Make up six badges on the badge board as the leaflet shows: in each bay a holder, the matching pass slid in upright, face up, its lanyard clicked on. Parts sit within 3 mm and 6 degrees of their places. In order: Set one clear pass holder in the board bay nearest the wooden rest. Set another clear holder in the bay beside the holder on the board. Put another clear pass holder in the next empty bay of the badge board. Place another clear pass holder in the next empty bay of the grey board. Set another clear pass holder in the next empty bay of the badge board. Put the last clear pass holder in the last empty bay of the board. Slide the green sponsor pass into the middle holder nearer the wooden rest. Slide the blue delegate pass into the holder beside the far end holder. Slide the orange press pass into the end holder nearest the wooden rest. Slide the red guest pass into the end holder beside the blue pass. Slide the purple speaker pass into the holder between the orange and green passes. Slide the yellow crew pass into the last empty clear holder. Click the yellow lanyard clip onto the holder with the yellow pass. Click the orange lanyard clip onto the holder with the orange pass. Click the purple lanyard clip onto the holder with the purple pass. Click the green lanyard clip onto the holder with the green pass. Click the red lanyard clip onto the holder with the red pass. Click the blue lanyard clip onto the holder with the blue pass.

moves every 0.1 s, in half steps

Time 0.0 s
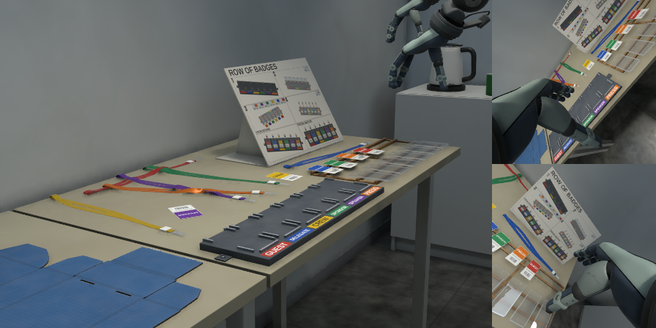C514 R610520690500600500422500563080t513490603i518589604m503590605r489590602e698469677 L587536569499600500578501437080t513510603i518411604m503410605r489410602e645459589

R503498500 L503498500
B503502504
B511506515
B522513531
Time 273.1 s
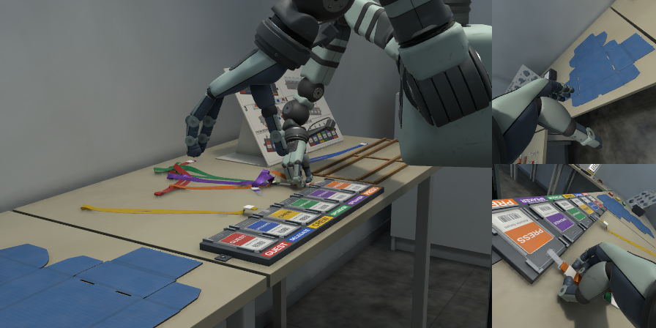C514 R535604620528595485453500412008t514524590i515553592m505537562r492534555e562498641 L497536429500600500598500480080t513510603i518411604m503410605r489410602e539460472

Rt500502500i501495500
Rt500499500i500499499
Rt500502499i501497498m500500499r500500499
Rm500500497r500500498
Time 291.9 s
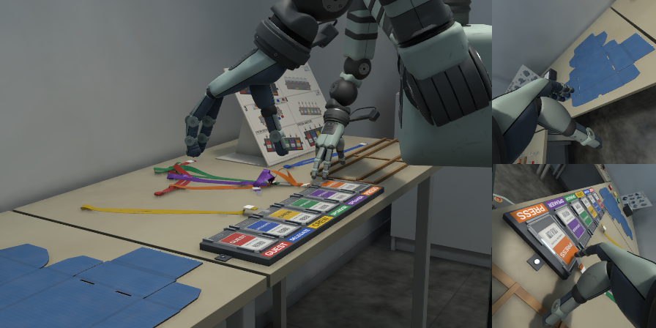C514 R551595625503600504445505417080t511477597i517589604m504620594r492534555e574480634 L497536429500600499598500480080t513510603i518411604m503410605r489410602e539460472

R498498507i502500500
R489498523
R486506528
R491518522
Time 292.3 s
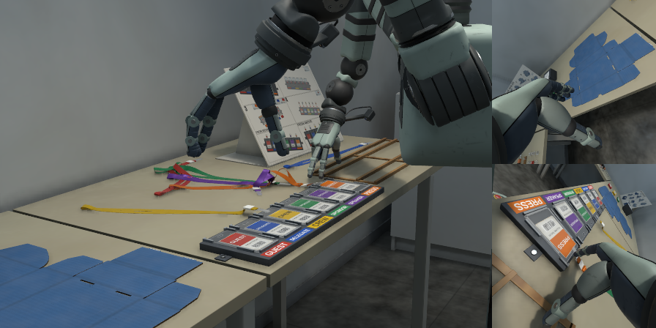C514 R549596629503600504445505417080t511477597i518589604m504620594r492534555e573481635 L497536429499600500598500480080t513510603i518411604m503410605r489410602e539460472

R497520512
hold
hold
Ri499495502
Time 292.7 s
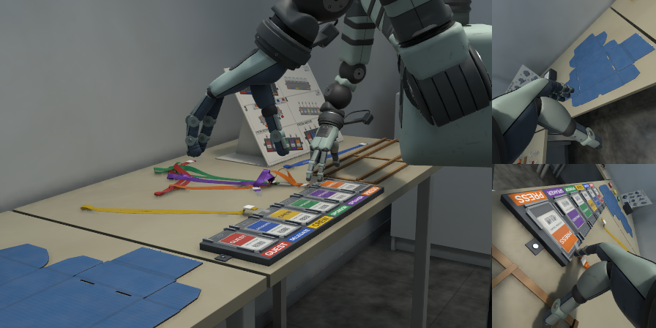C514 R549598630503600504445505417080t511477597i518590604m504620594r492534555e573484637 L497536429499600500598500480080t513510603i518411604m503410605r489410602e539460472

Ri499492503
R506500495i499497501
R519500489
R523502483i501501500
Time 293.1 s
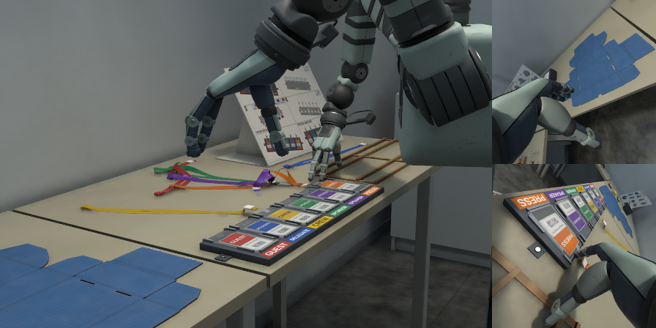C514 R550598629502600504445505417080t511477597i514587605m504620594r492534555e573483637 L497536429500600500598500480080t513510603i518411604m503410605r489410602e539460472

R517504483i502500500e506500501
R513506480i503500500
R513506478i503505499
R513504478i503504499
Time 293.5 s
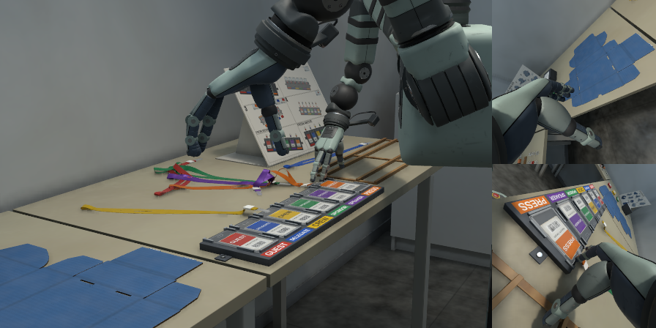C514 R551598627501600505444504418080t511477597i509583605m504620594r492534555e575483637 L497536429500600499598500480080t513510603i518411604m503410605r489410602e539460472

R515504479i503503500
R516506478
hold
R513498483i503506499
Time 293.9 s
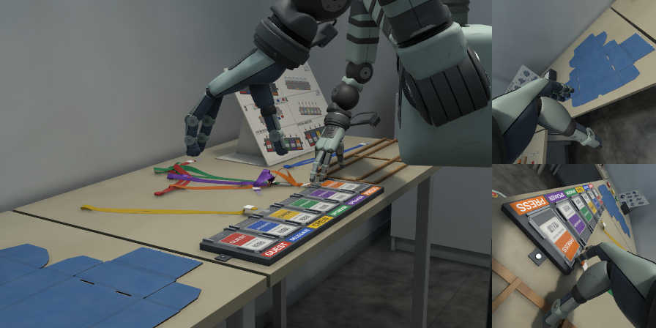C514 R551598626500600505443504418080t511477597i509581605m504620594r492534555e575482637 L497536429500600499598500480080t513510603i518411604m503410605r489410602e539460472

R506486485
R505480486i503507499
R501484494i503506499
Ri503504499
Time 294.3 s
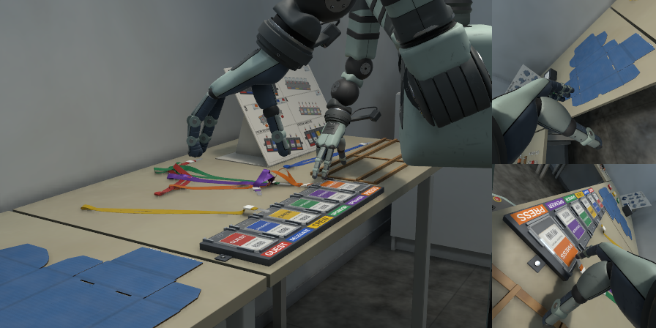C514 R552595624503600504444505417080t511477597i512589604m504620594r492534555e575480635 L497536428499600500598501480080t513510603i518411604m503410605r489410602e539460472

Ri504502500
hold
R500498500i504499501
R500498500
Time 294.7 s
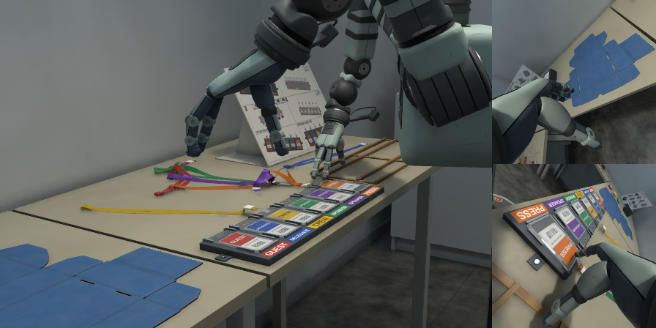C514 R551595625503600504445505417080t511477597i517589604m504620594r492534555e574480635 L497536429500600500598500480080t513510603i518411604m503410605r489410602e539460472

R494498515
R487502527
R489512526i500501500
R493520518
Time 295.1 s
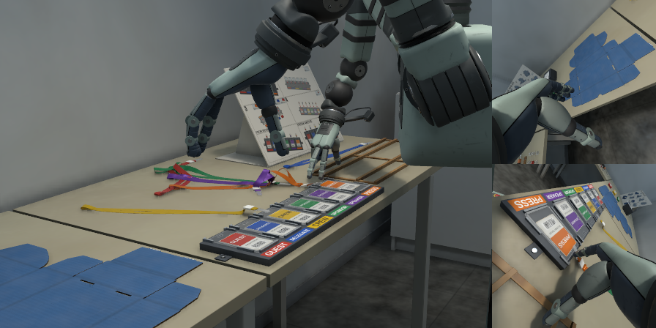C514 R549597629503600504445505417080t511477597i518588604m504620594r492534555e574482636 L497536429499600500598500480080t513510603i518411604m503410605r489410602e539460472

R499514508
R501504502
Ri499500500
Ri499499501
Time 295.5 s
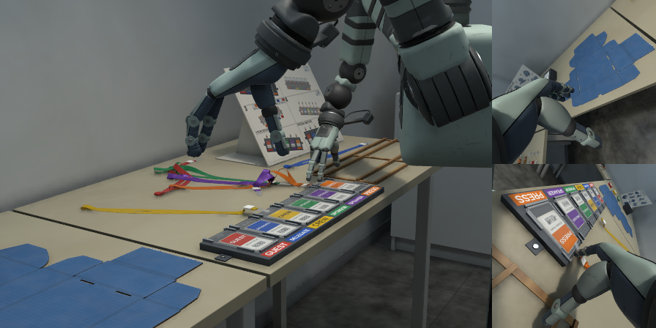C514 R549598630503600504445505417080t511477597i517589604m504620594r492534555e574484637 L497536429499600500598500480080t513510603i518411604m503410605r489410602e539460472

Ri499497501
Ri499496501
R506500495i500497501
R517500490
R523502483i502497501
R516504481i503497501
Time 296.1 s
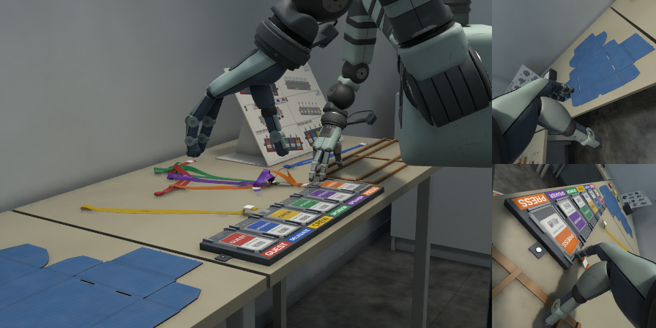C514 R550598629502600504444505417080t511477597i514587604m504620594r492534555e574483637 L497536429500600500598500480080t513510603i518411604m503410605r489410602e539460472

R513506480i503497501
R513506478i503497502
R516508478i503497502
R515508479i503500501
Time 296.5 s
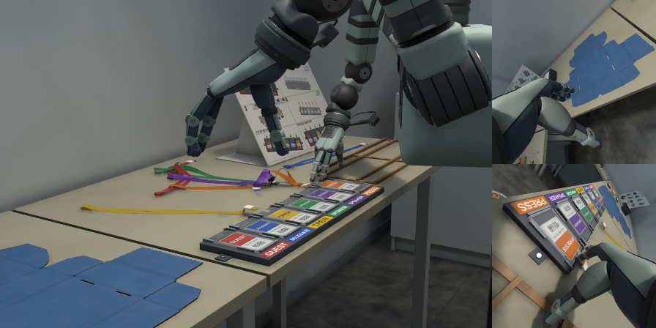C514 R551598627501600504443504418080t511477597i509582606m504620594r492534555e575483637 L497536429500600499598500480080t513510603i518411604m503410605r489410602e539460472

R517508483i503507499
R517508483i503507499
R514500485
R506486485i503507499
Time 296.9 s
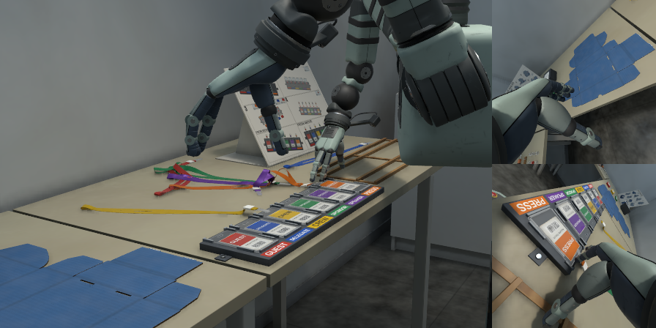C514 R551598626501600505443504418080t511477597i509582605m504620594r492534555e575482637 L497536430500600499598500480080t513510603i518411604m503410605r489410602e539460472

R504480485
R500484493i503505499
Ri503503500
R498500504i503501500
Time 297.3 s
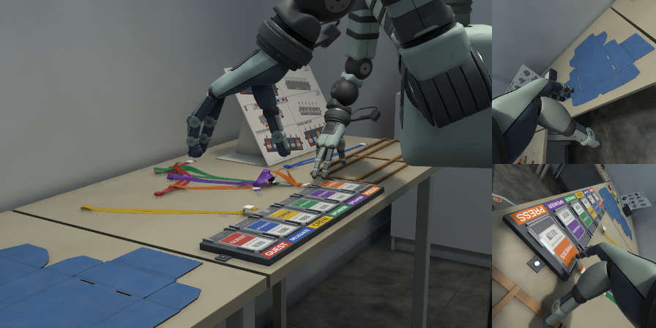C514 R551595624503600504445505417080t511477597i513589604m504620594r492534555e574480634 L497536428499600500598501480080t513510603i518411604m503410605r489410602e539460472

Ri504500501
R503500508i504501500
R506500515
R504504519
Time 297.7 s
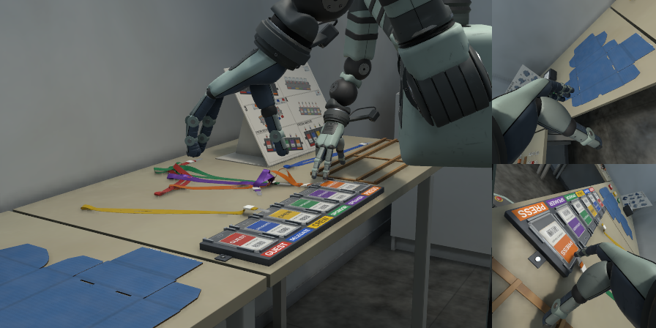C514 R552596626503600504445505417080t511477597i518589604m504620594r492534555e574481635 L497536429500600500598500480080t513510603i518411604m503410605r489410602e539460472

R502508516
R502512509
R501512502
R502508499
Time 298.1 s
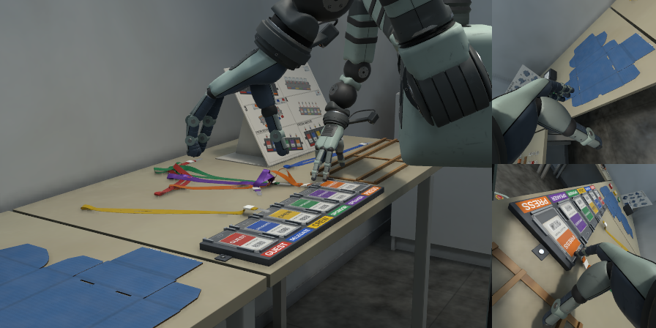C514 R551598629503600504445505417080t511477597i518590604m504620594r492534555e574483637 L497536429499600500598500480080t513510603i518411604m503410605r489410602e539460472

R502504499
Ri499498501
hold
Ri499497501
R503502498i499498501
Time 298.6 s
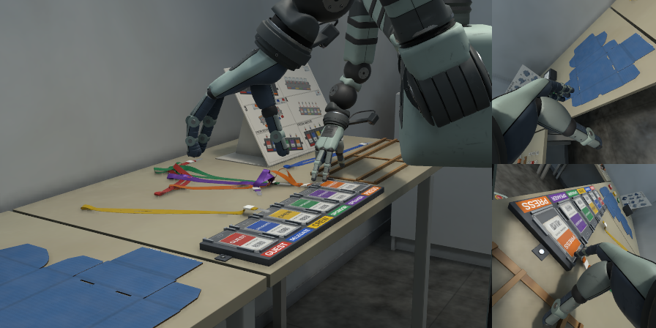C514 R551598629503600504445504417080t511477597i517589604m504620594r492534555e574483637 L497536429499600500598500480080t513510603i518411604m503410605r489410602e539460472

R504502495
R504502489
R505504486
R505506484
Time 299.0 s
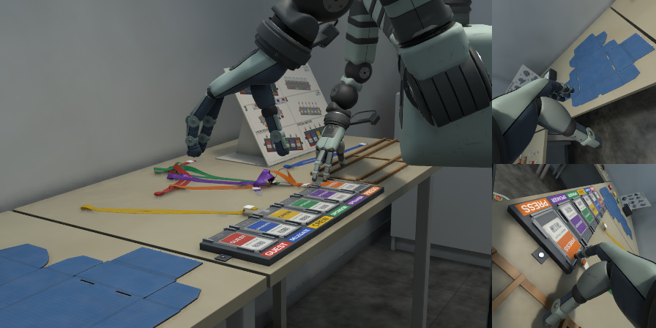C514 R552598627502600504445504417080t511477597i515586605m504620594r492534555e574483637 L497536429499600500598500480080t513510603i518411604m503410605r489410602e539460472

R505506484
R505506484
R506506488
R508506491
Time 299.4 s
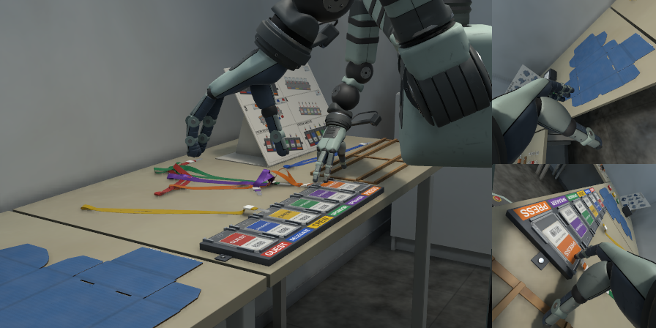C514 R552598625502600503445504417080t511477597i514586605m504620594r492534555e574483637 L497536429499600500598500480080t513510603i518411604m503410605r489410602e539460472

hold
R503498498i501501500
R497486502
R494482502
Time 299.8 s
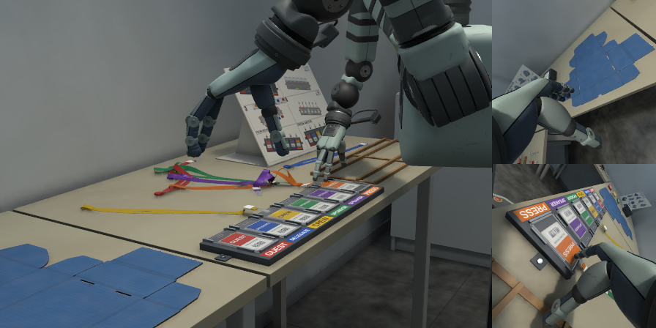C514 R552596625503600504445505417080t511477597i515587605m504620594r492534555e574482636 L497536429500600500598500480080t513510603i518411604m503410605r489410602e539460472

R496486501
R500494500
hold
hold
R498502511
